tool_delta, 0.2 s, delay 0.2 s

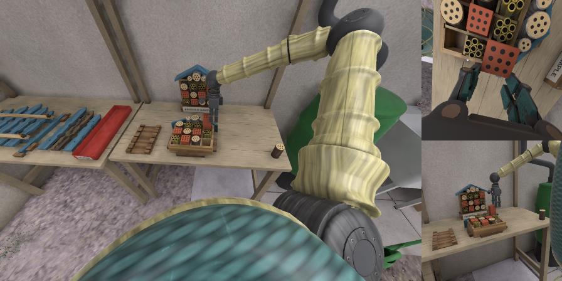R 21 561 674, 2 100 0, 6 0 100, 51. Head -26 49. Camera 735, 0 76 65, 100 0 0

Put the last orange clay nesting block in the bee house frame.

R499500505501502500492 E500500
